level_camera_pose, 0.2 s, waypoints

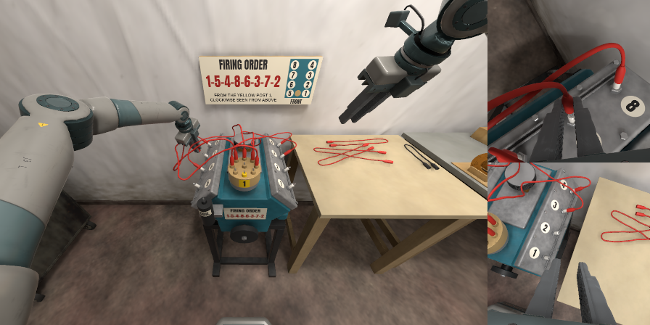R 298 206 438, -10 88 46, 98 0 20, 25. L -244 511 713, 6 93 36, 35 -35 87, 14. Base. Head 0 40. Camera 573, 0 65 76, 100 0 0
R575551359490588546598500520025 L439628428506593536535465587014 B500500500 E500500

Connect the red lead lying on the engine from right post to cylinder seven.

L442631428506593536536465586000 B499501501 E502497
